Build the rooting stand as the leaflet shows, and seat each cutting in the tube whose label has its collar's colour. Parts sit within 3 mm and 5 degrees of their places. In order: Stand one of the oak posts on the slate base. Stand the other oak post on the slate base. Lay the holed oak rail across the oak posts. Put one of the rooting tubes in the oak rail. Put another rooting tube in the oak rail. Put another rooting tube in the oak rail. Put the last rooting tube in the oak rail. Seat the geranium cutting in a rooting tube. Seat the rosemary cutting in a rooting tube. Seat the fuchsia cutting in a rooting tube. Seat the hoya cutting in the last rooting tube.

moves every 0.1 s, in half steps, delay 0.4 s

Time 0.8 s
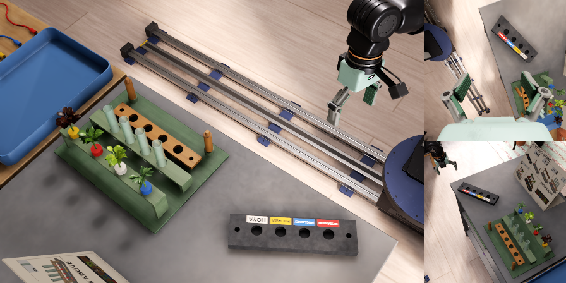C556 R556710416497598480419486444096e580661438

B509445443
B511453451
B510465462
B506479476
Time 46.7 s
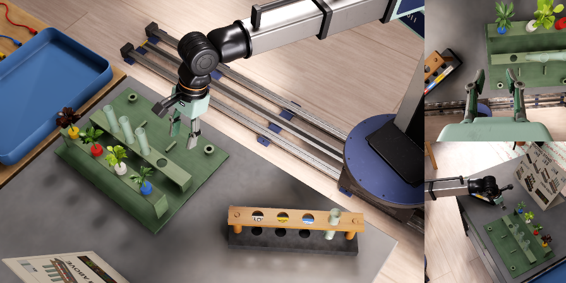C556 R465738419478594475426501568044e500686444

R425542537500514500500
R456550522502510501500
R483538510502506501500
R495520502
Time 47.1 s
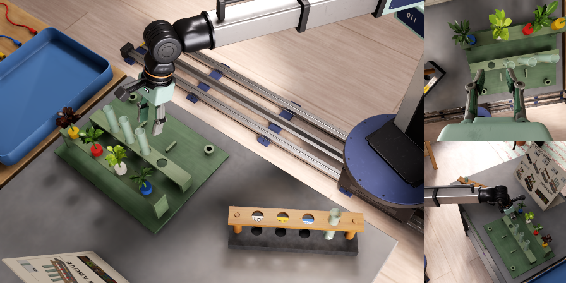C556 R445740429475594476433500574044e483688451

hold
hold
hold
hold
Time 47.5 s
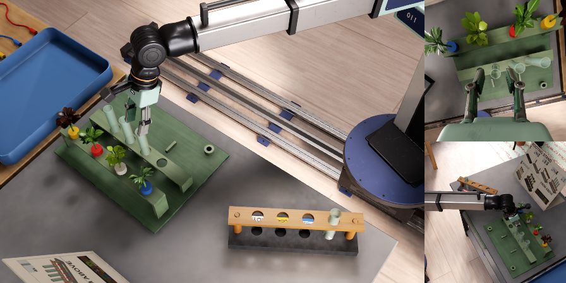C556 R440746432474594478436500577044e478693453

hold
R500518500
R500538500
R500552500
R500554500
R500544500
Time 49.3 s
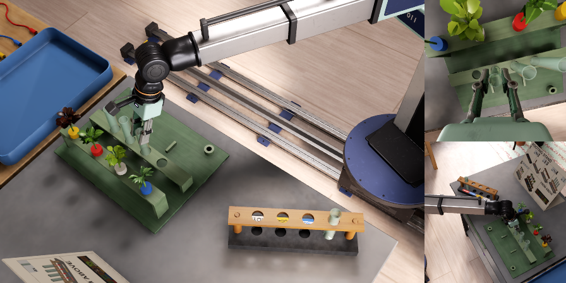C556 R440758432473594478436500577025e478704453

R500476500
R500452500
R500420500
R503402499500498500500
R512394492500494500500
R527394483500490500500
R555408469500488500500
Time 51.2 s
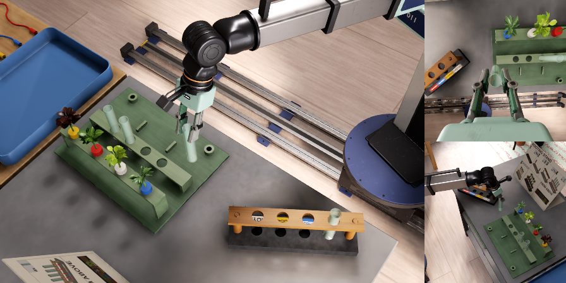C556 R479727410478594473421500562025e515677436

R622494435498484499500
R620494434500484500500
R620494434500482500500
R621494432501482498500
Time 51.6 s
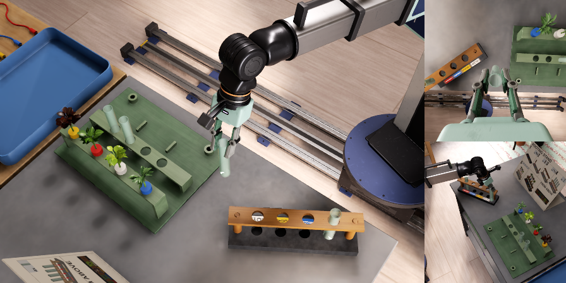C556 R499726398481594471416500554025e533676428

R621494432501484498500
R615502436499484497500
R605514443498486499500
R574532460498488499500
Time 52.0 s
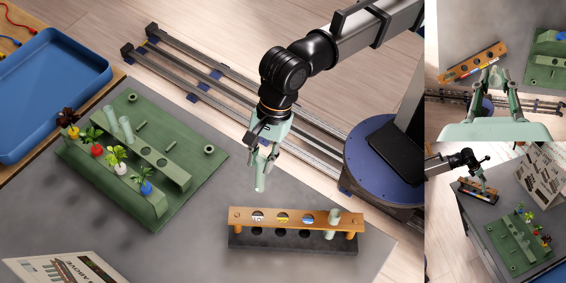C556 R520725387484594470411499546025e549676419

R543542477500492500500
R517536490
hold
hold
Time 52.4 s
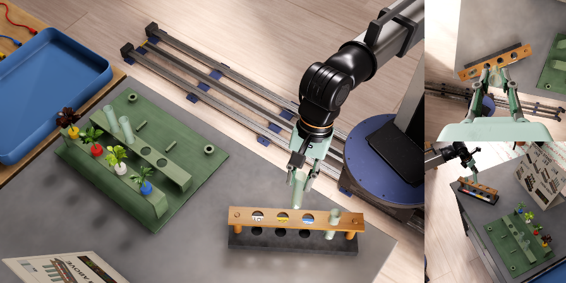C556 R540727375487594468407500537025e563677412

hold
hold
hold
hold
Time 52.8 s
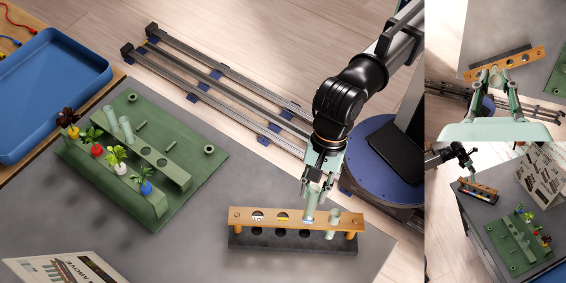C556 R542731374488594468407500536025e565681411

R500508500
R500518500
R500524500
R500530500
R500542500
R500556500
R500570500
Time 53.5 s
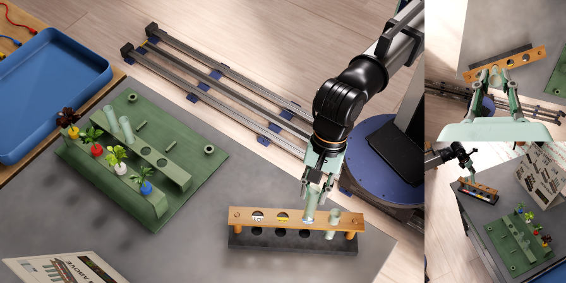C556 R542733374488594468407500536025e565683411

R500576500
R500568500
R500556500
R500544500
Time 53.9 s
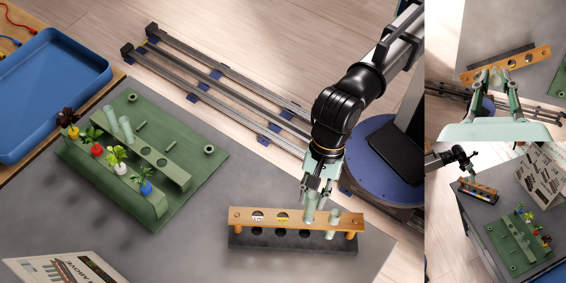C556 R542742374488594468407500536025e565690411

R500536500
R500530500
R500526500
R500518500
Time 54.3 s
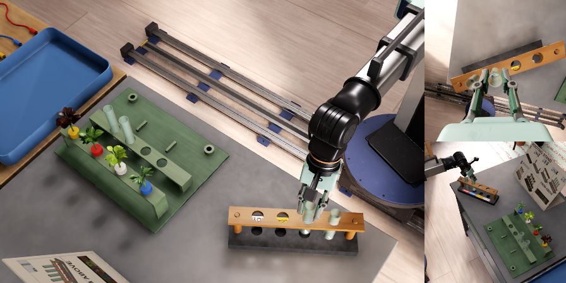C556 R542752374488594468407500536025e565699411

hold
hold
hold
R500502500500500500515
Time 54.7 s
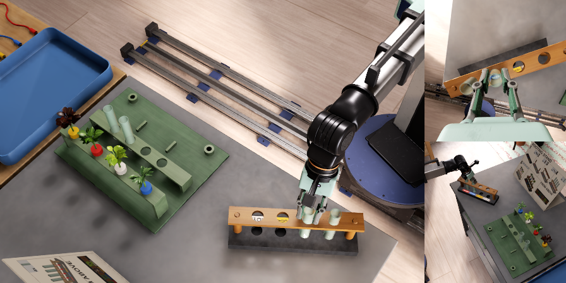C556 R542757374488594468407500536025e565703411

hold
hold
hold
hold
hold
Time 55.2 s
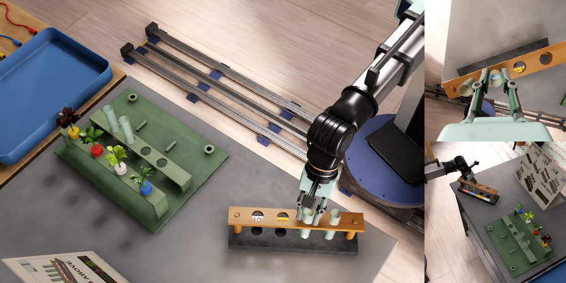C556 R542757374488594468407500536025e565703411

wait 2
R500476500
R497450501500500500504
R489418506500504500500
R474404515500508500500
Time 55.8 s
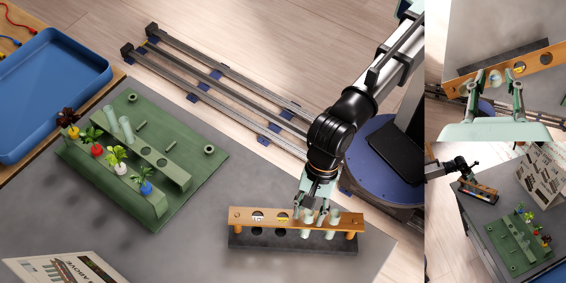C556 R542758374488594468407500536040e565703411

R444422534500512500500
R412450551500514500500
R390476563500516500500
R381488568500516500500
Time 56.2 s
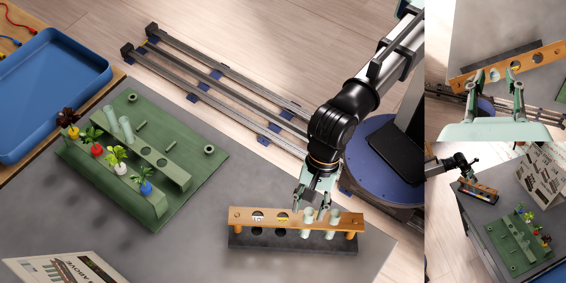C556 R540747375487594468407500537044e564694412

R378494569500516500500
R378496571500516500500
R378498571500516500500
R378498571499516502500
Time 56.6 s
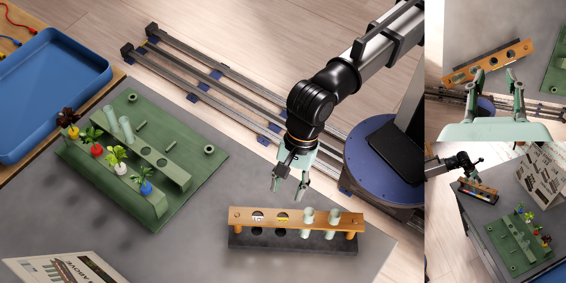C556 R524740384485594469411500545044e551688419

R378498571499516502500
R378496571499518502500
R377496573502518501500
R379496574502518501500
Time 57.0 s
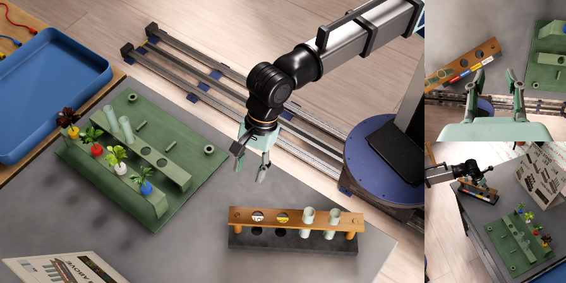C556 R504739396482594470415501553044e534688428

R380498572502516501500
R378498571499516502500
R378498571499516502500
R378498571499516502500
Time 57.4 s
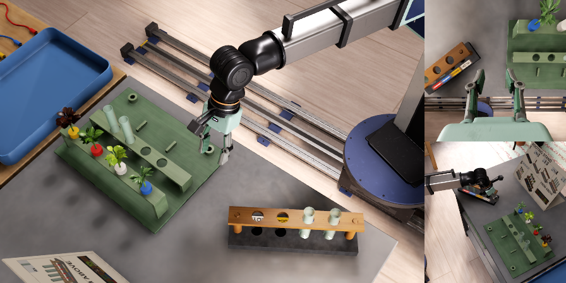C556 R483739409479594472421500561044e517687437

R378498571500516500500
R378496571500516500500
R378496571500518500500
R380500572502518501500
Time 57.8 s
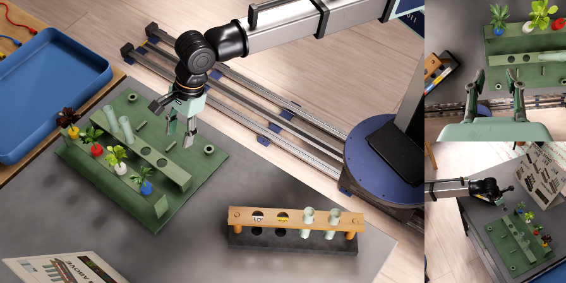C556 R463738421476594474427500568044e499687446

R386512568502516501500
R398528560502514501500
R426542544499512502500
R458550526499510502500
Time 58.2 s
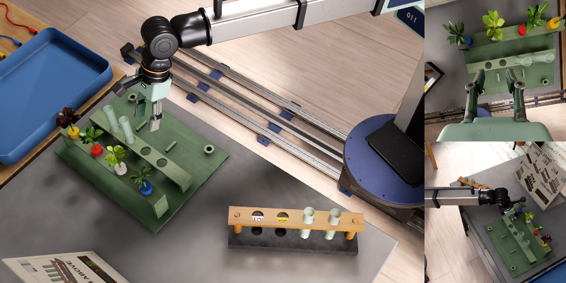C556 R442738433474594476434501575044e481686454

R483538510
hold
hold
hold
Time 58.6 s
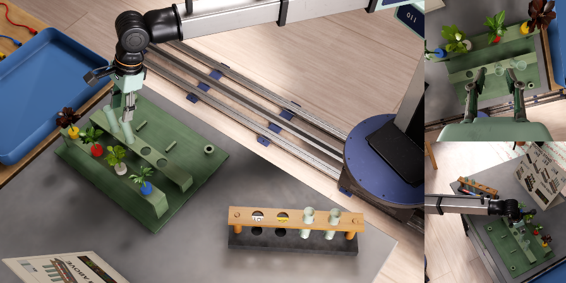C556 R429744441472594478440500580044e469692460

hold
R500500500
hold
hold
R500518500
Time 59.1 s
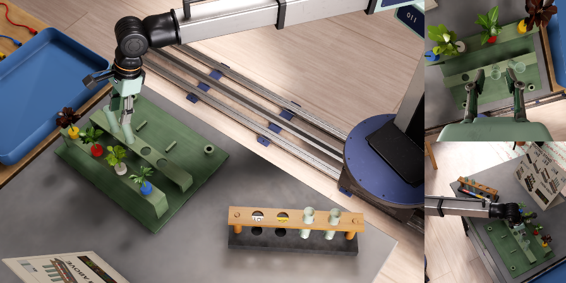C556 R428746441471593479441500580044e468694461

R500538500
R500552500
R500554500
R500544500
R500534500
R500520500
hold
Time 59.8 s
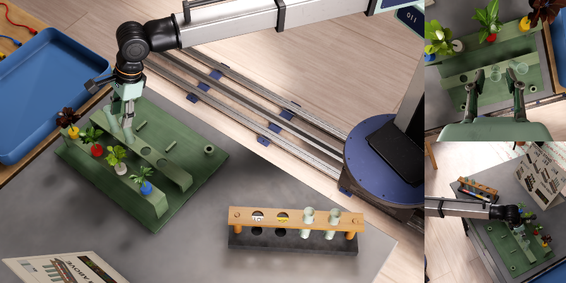C556 R428752441471593479441500580044e468700461

hold
R500500500500500500460
R500500500500500500460
R500500500500500500460
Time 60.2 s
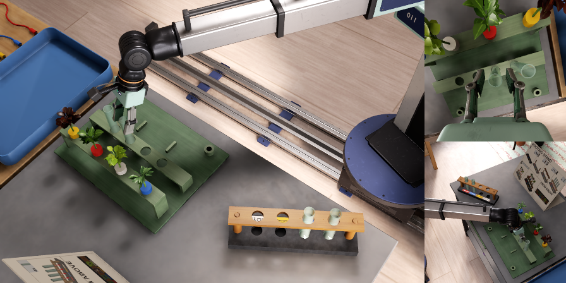C556 R428758441471593479441500580044e468704461

R500500500500500500468
hold
hold
hold
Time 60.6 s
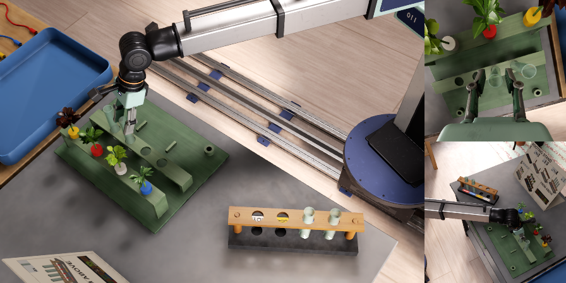C556 R428758441471593479441500580025e468704461

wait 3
R500476500
R500450500
R500420500
R503400499500498500500
R513392490500494500500
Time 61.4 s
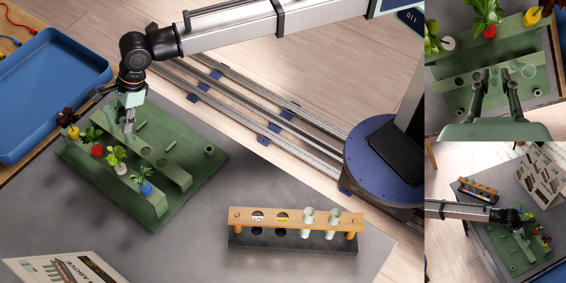C556 R428757441471593479441500580025e468704461

R528392481500490500500
R555410463500488500500
R579432447500486500500
R600456434500486500500
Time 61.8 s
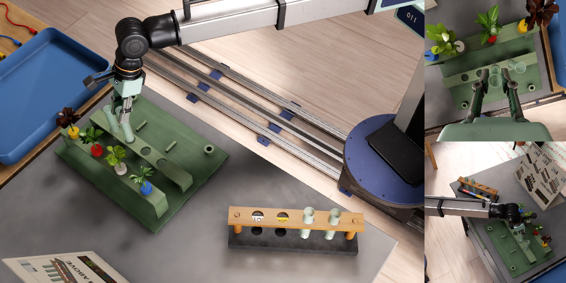C556 R428742441472593478440500580025e469690460

R612476428500484500500
R615488426500484500500
R617492422500484500500
R617494422501484498500
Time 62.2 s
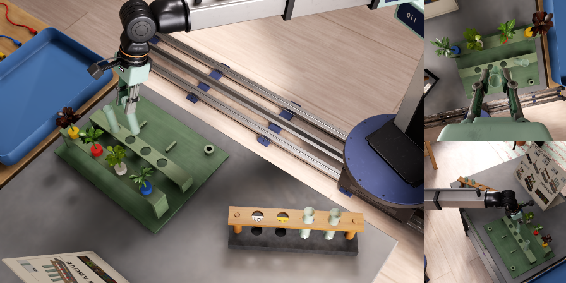C556 R442729432473593476433500574025e479679455

R617494422499484497500
R618494424498484499500
R618494424498484499500
R618492424500484500500
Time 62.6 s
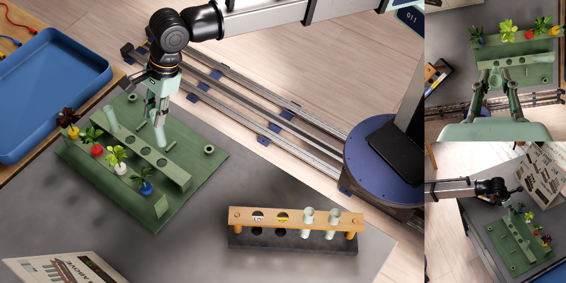C556 R459728420475593475427499569025e496677445

R617492422500484500500
R617492422500484500500
R618494423500484500500
R618494423499484497500
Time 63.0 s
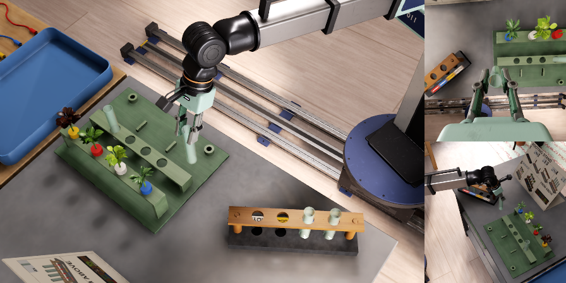C556 R479727407478593472421500562025e513677436

R618494423499484497500
R616492424498484499500
R616494424500484500500
R612504427500484500500
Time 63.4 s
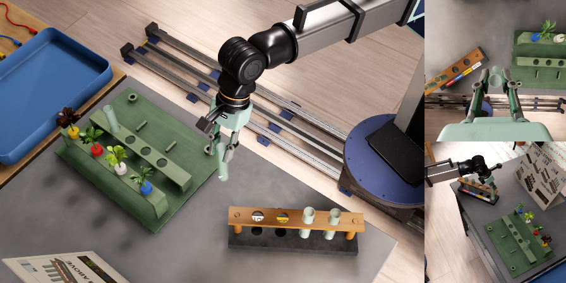C556 R498725394480593470416500554025e530676426

R601516433500486500500
R573532453500488500500
R542542473
R517534490499494497500
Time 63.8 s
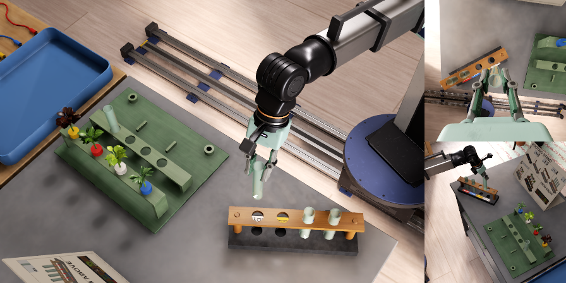C556 R518725381483594469411500546025e545675416

hold
R500506500
R500502500500500500500
hold
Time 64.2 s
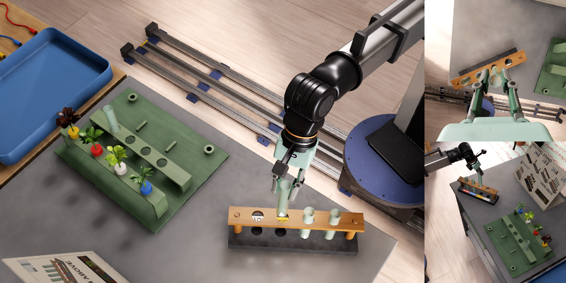C556 R527730375485594468409500541025e553680411

hold
hold
R500508500
R501518498
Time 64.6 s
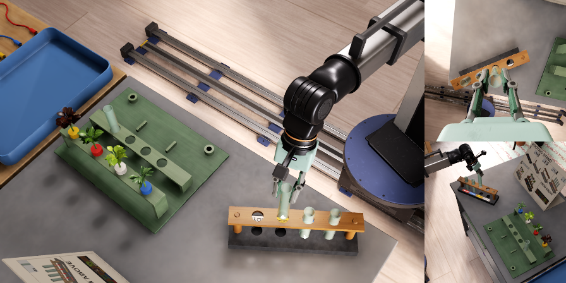C556 R527731375486594468409500541025e553681411

R501524498
R500528500
R500540500
R500556500
R500570500
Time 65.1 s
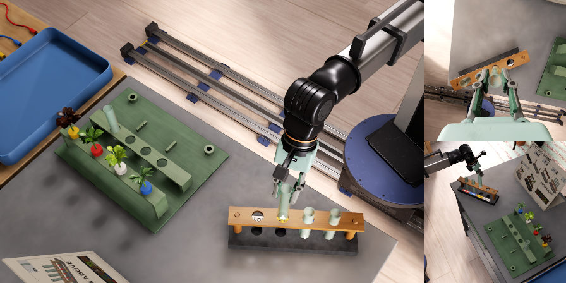C556 R527734375486594468409500541025e553683411

R500576500
R500570500
R500558500
R500546500
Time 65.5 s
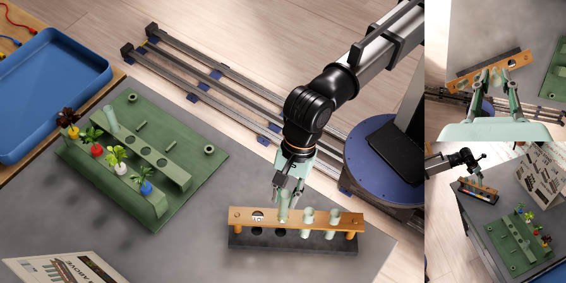C556 R527742375486594468409500541025e553690411

R500536500
R500530500
R500526500
R502518501
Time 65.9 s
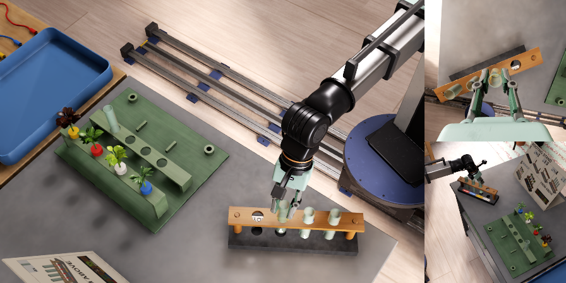C556 R527752375486594468409500541025e553699411

hold
hold
R500502500
R500502500500500500500
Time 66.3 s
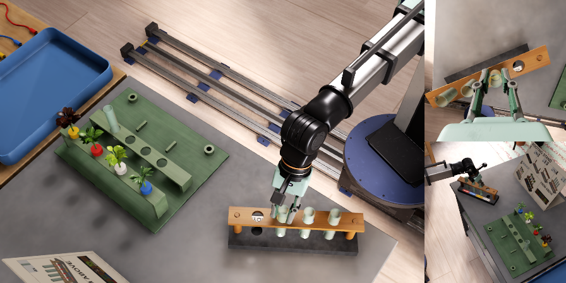C556 R527757375486594468409500541025e553703411

hold
R500502500500500500515
hold
hold
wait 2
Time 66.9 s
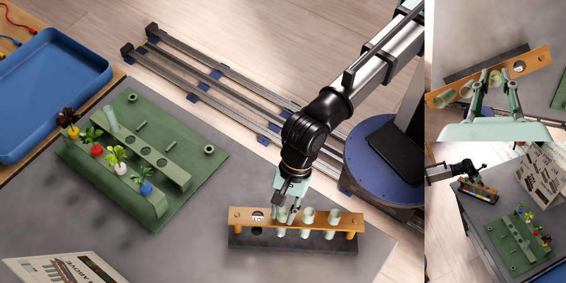C556 R527757375485593467409500541025e553704411

hold
hold
hold
R500476500
R497450501500500500504
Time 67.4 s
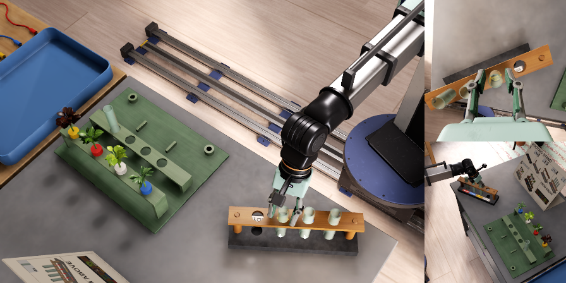C556 R527758375485593467409500541040e553704411

R488418508500504500500
R472404519500508500500
R442420538500512500500
R414450559500514500500
R393476571500516500500
R383490578500516500500
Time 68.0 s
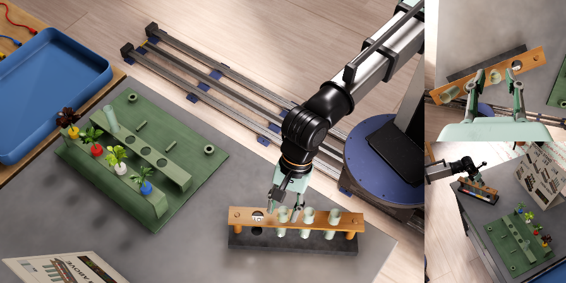C556 R526749375485593468409500542044e552694412

R383494580500516500500
R382496582500516500500
R382498582499516502500
R382498582499516502500
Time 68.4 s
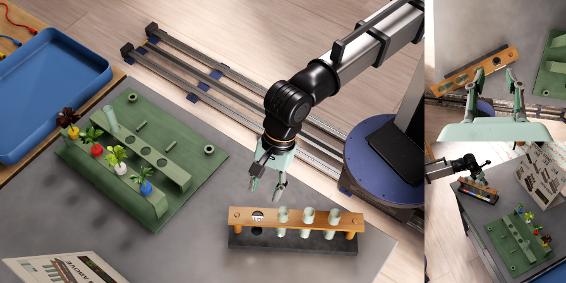C556 R512740385483593469413500549044e539689420

R382498582499516502500
R380496581502516501500
R380496581502518501500
R381496579502518501500
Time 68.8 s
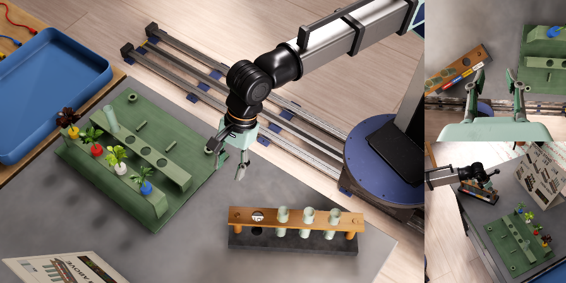C556 R490740400479593470418501558044e523688431

R383498580500516500500
R383498580500516500500
R382498582500516500500
R382496582499516502500
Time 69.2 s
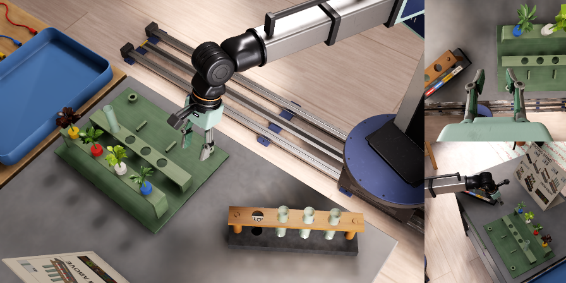C556 R473739412477593472424500564044e506688441

R382496582499516502500
R382496582501516503500
R380498581502518501500
R383500580502518501500
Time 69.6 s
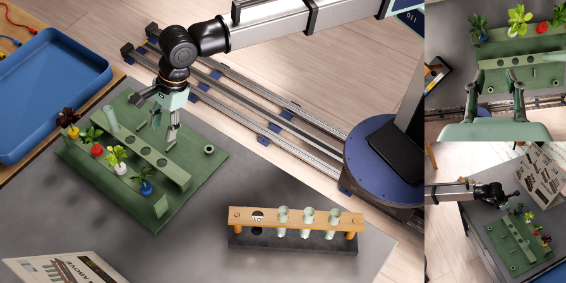C556 R453739426475593474430501571044e488687451

R387512575500516500500
R398526569500514500500
R428542550499512502500
R459550530499510502500
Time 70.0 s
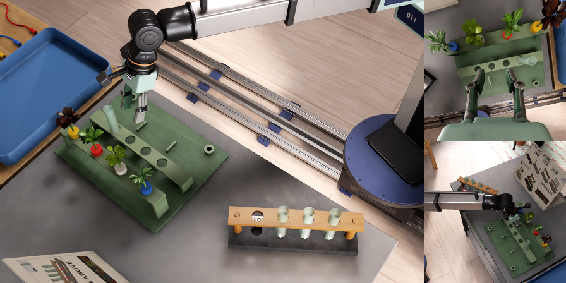C556 R433738439472593477437500578044e471687461

R484538513
hold
hold
hold
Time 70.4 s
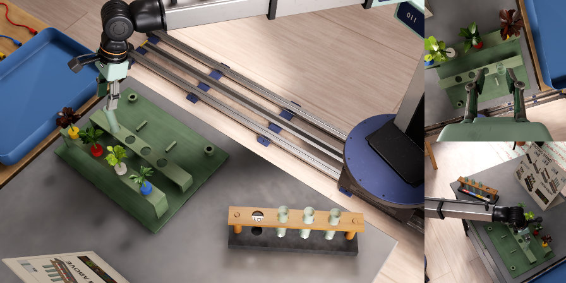C556 R418743450470593479443501582044e459692468

hold
hold
hold
R500518500
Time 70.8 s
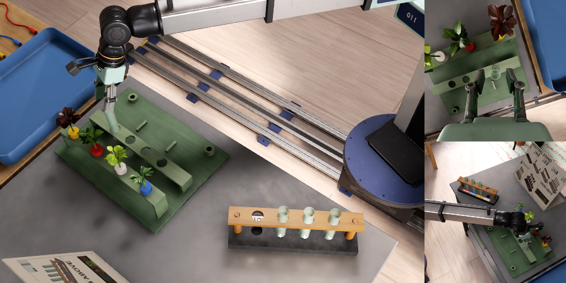C556 R416746451469593479445500583044e458694469

R500538500
R500552500
R498552499
R500544500
R500534500
R500520500
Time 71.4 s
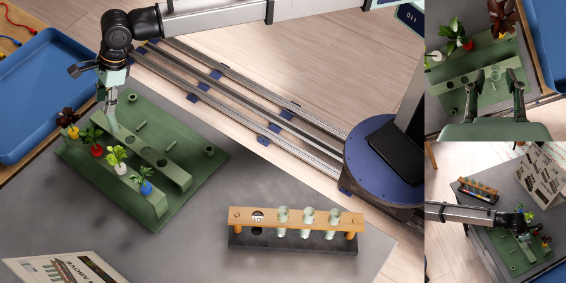C556 R416751451469593479445500583044e458698469

hold
hold
R500502500500500500460
R500500500500500500460
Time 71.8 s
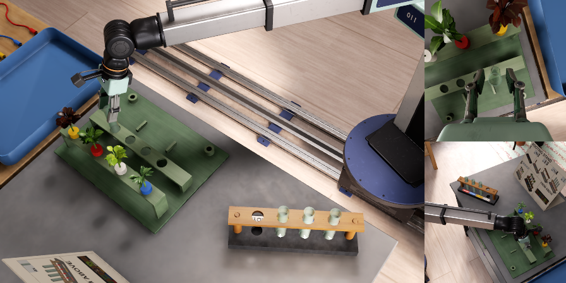C556 R416757451469593479445500583044e458704469

R500500500500500500460
R500500500500500500460
R500500500500500500474
hold
hold
